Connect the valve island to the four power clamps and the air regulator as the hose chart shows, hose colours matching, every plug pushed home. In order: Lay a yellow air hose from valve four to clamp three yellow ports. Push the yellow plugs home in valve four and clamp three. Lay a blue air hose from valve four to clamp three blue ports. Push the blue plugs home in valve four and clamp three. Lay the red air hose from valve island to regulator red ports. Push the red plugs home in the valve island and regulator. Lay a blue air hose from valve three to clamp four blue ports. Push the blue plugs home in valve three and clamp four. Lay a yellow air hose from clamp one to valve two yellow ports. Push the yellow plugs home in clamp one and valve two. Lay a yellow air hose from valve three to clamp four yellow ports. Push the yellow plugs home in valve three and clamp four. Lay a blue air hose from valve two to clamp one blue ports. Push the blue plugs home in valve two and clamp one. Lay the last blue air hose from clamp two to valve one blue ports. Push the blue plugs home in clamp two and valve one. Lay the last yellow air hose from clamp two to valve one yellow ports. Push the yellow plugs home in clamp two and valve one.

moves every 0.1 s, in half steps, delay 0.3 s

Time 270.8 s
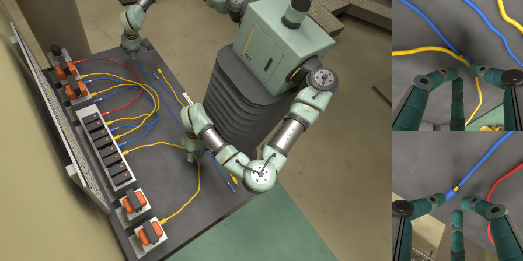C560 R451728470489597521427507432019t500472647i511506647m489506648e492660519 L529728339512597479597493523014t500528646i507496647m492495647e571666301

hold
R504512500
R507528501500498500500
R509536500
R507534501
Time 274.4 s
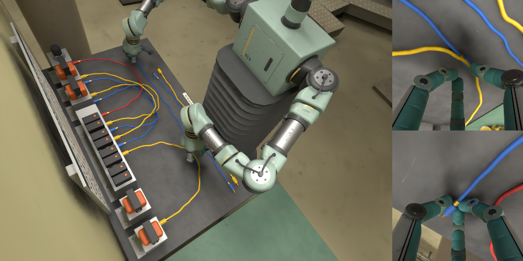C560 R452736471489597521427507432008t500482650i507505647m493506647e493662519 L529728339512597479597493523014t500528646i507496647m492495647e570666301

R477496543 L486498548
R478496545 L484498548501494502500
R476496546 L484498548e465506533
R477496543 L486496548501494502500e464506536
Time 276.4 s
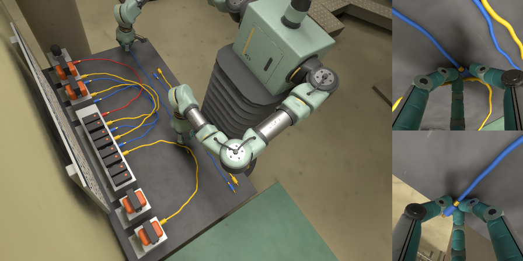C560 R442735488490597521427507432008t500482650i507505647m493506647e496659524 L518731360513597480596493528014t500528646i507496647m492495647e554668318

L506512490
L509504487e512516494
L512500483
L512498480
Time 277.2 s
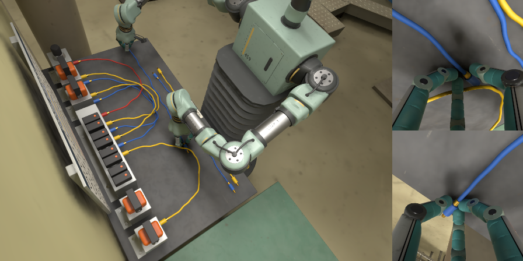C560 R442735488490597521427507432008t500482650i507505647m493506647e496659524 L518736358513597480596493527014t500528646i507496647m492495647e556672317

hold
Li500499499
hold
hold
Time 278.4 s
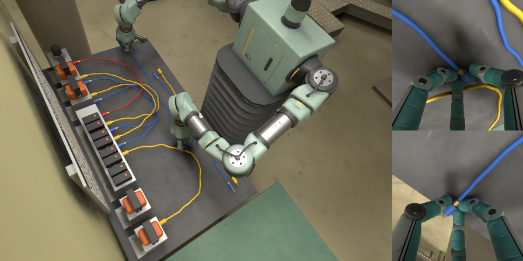C560 R442735488490597521427507432008t500482650i507505647m493506647e496659524 L519736355513597480596493527014t500528646i507496646m493495647e558672315

Li500501500
Lt500497502i501500500
Li502499500
Li503498500
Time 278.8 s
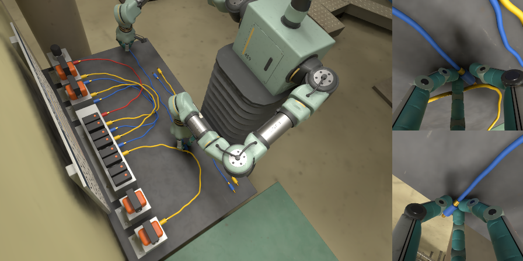C560 R442735488490597521427507432008t500482650i507505647m493506647e496659524 L519736355513597480596493527013t500528646i506497647m492496647e558672315

Lt500497501i503497500
L503498501t500496501i503497501
hold
Lt500496501i499499501
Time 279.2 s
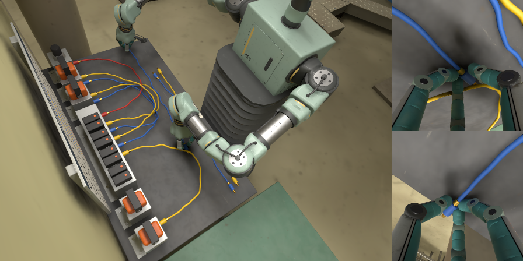C560 R442735488490597521427507432008t500482650i507505647m493506647e496659524 L519736355513597480596493527012t500525648i507496646m492496647e558672315

Lt500495501i497502500m501501500
Lm501502499
Lt500493499m502503499
Lt500490497i499501500m502504499
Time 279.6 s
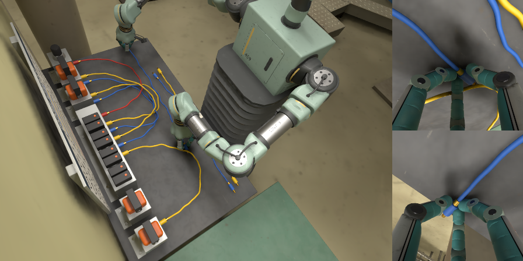C560 R442735488490597521427507432008t500482650i507505647m493506647e496659524 L519736355513597480596493527011t500523650i508494647m493495647e558672315

Lt500487495m503504498
Lt500487495i500502499
Li500504498m503505497
Li501505498
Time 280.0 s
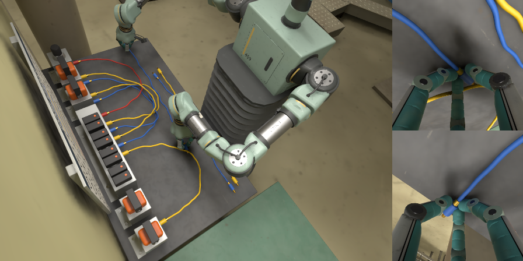C560 R442735488490597521427507432008t500482650i507505647m493506647e496659524 L520736356513597480596492527009t500520651i507495647m492495647e558672315

L502500499i500506498m502506497
R502492499 L502498499t500491497i499507498
R504488498501500502500 L504494500
R504484498504500503500 L508488503496500500500
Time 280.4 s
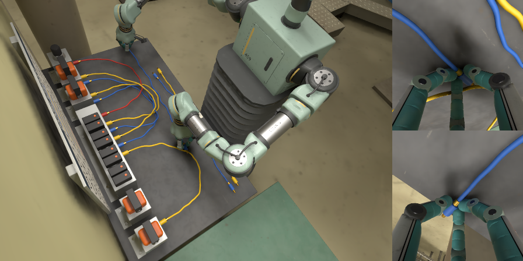C560 R442735488490597521427507432008t500482650i507505647m493506647e496659524 L519736355513597480596492527009t500519650i508494647m493495647e558672315

R505474497508500507500 L517476512490500498500
R507464496514500513500 L525464519482500496500
R510452488518496518500 L534450519475500495500
R515442477520492521500 L539438510471502492500
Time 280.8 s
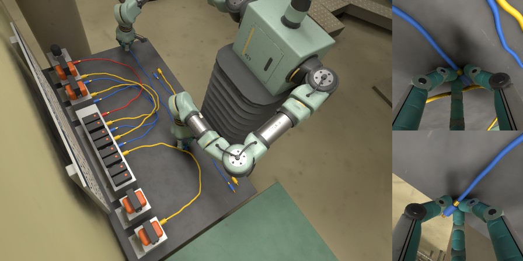C560 R442734488489597522427507432008t500482650i507505647m493506647e496659524 L520735356513597480596493527009t500519650i508496647m493495646e558671315

R521430458520484521500 L539426489471504492500e464408518
R528422441517476520500 L538416469475506495500
R530418422512470514500 L532416452482510496500
R525424409507464510500 L522422442490516498500
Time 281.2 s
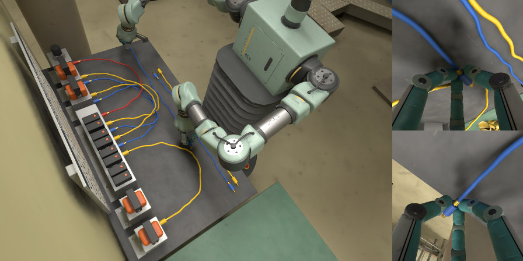C560 R443728486481594530428507431008t500482650i507505647m493506647e496657524 L524729358516593468596494528009t500519650i508496647m493495646e552661318

R515442398505460504500 L501444432495526498500
R502464389504458503500 L482464426498534501500e543498451
R492482383503456501500 L465482423498542501500e547534451
R490492379500456500500 L459492420501544502500
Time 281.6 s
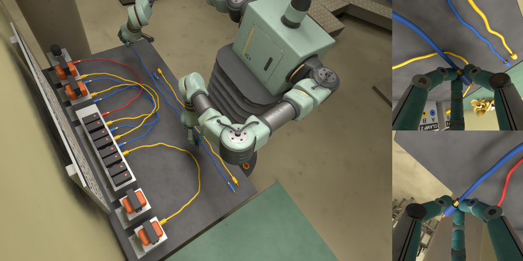C560 R447715475467589532439506421008t500482650i507505647m493506647e493656521 L529715351516589457597494523009t500519650i508496647m493495646e551645316

R497494376500458500500 L464496420499544503500
R510498374499460498500 L473500420501540502500e562548450
R523500369499464498500 L484502425501538502500i498500500e564546454
R532502369499466498500 L490502427504534503500i497501500e569552456
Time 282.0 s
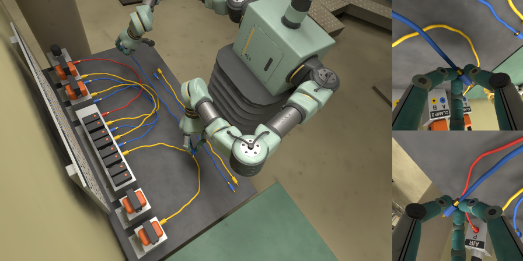C560 R446711456459588525460507409008t500482650i507505647m493506647e486660510 L524711339506589454600495502008t500519650i508496647m494495646e558647308

R538502366499468498500 L495502428504532503500e570560462
R540504367501470497500 L497504428504532503500i497503499e571566468
R542502366501470497500 L499504427503532501500i497505498m503507497e573564472
R542502366500470496500 L499504427503532501500i497506497e571566480
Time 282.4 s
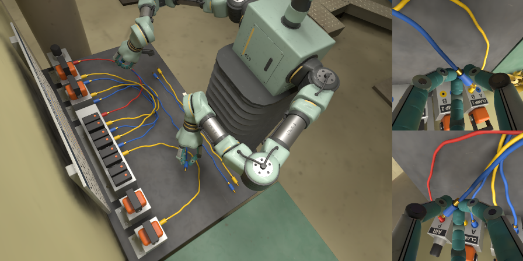C560 R447712435456589515480507402008t500482650i507505647m493506647e481664496 L520712327495589455598495480009t500519650i508494647m493495646e569655300

R543502368498470496500 L499504428503530501500
R544504370500472496500 L503506431504530500500
R547508373500472496500 L506508432504530498500
R552510373501472493500 L509510435505528497500
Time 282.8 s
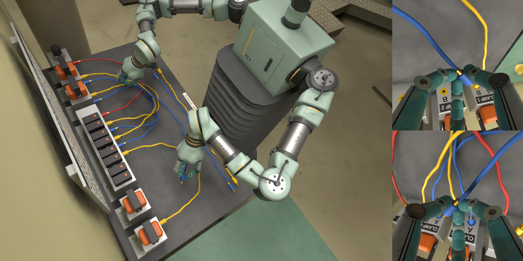C560 R454713413456589508497507400008t500482650i507505647m493506647e477667478 L518713315487590459593497463008t500519650i507494647m493495646e581665295

R555512373503474492500 L510510436505528497500
R557512374503474492500 L513510437505528497500
R558512376503474492500 L513512437507528496500
R558512376503474492500e539524383 L514512439507528496500
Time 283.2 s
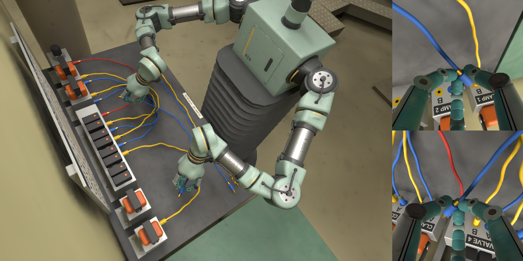C560 R462715389458591501515508401008t500482650i507505647m493506647e477670455 L518715302481592465584497446008t500519650i507495647m493495646e593673292

R556512377502474490500 L512512440507528496500
R556512377502474490500 L512512440507526496500
R555512378502474490500 L510512441507526496500
R552512382503474492500 L509512444506526495500
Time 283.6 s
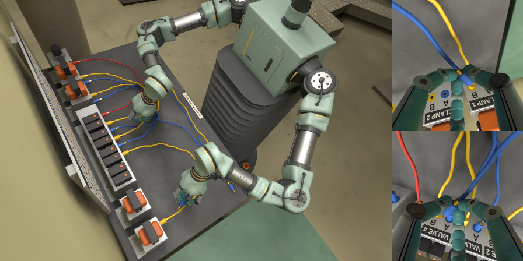C560 R471717367463593497530509405008t500482650i507505647m493506647e482673436 L520717292478594473575498434008t500519650i507495647m493495646e601675290

R540516397503472492500 L503516449506528495500
R523518417503472492500 L493518454506530495500
R500522442504472491500 L482520464506528495500
R484522463504474491500 L474520475505528493500
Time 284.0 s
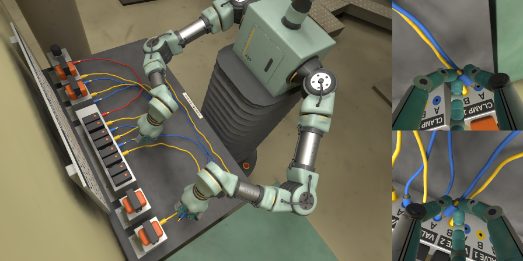C560 R478720349469595494542509410008t500482650i507505647m493506647e489674422 L522720283477595479565499424008t500519650i507495647m493495646e604676290

R482516482504480494500 L479514486
R487506493 L488506495501512497500
hold
R501496502498500501500
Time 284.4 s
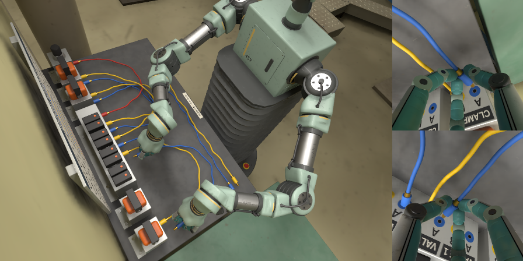C560 R480724336475597493558509419008t500482650i507505647m493506647e497674411 L519724276478597487551500414008t500519650i507495647m493495646e601677291

hold
hold
hold
hold
